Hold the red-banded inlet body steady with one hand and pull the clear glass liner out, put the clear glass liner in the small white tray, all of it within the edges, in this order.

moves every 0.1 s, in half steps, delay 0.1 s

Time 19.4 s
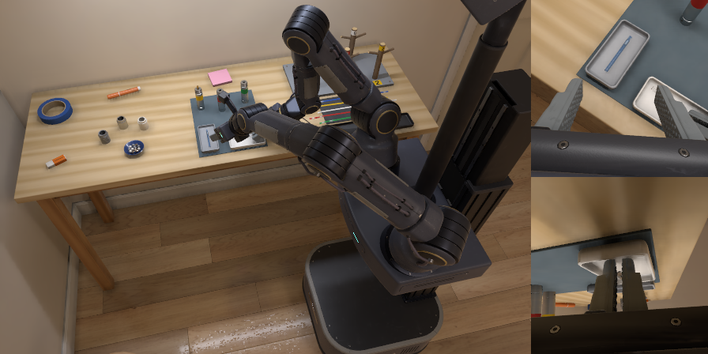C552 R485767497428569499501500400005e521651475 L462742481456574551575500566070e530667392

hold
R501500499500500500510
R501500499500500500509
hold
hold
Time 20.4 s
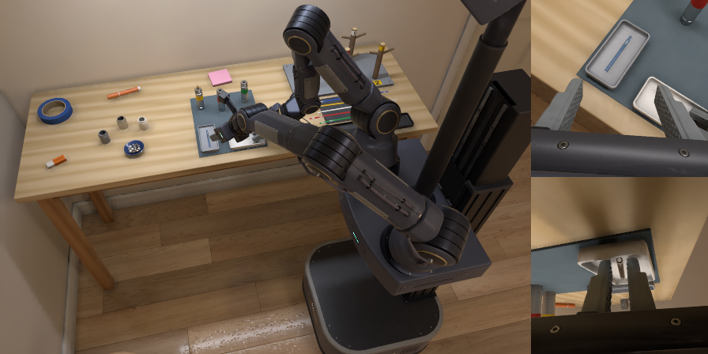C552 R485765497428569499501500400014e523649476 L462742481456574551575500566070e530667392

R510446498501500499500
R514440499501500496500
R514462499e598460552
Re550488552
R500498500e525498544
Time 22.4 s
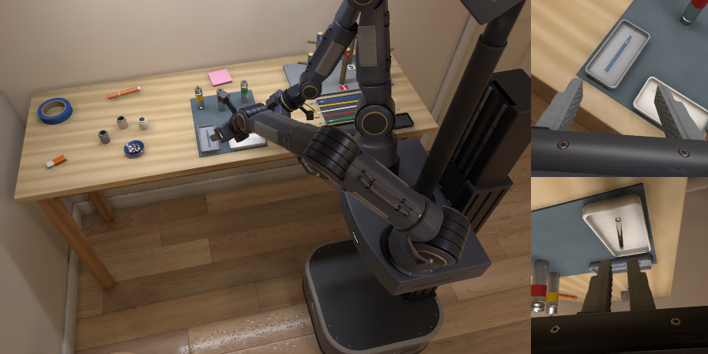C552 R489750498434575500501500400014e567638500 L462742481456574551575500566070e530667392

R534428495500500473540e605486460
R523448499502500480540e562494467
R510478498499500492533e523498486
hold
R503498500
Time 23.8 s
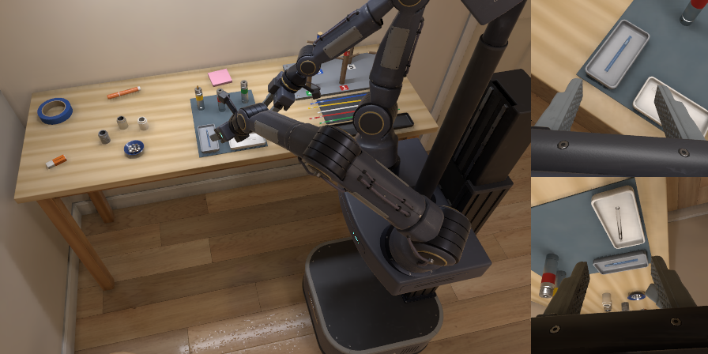C552 R494739497445584499501500400060e583636494 L462742481456574551575500566070e529667392

done
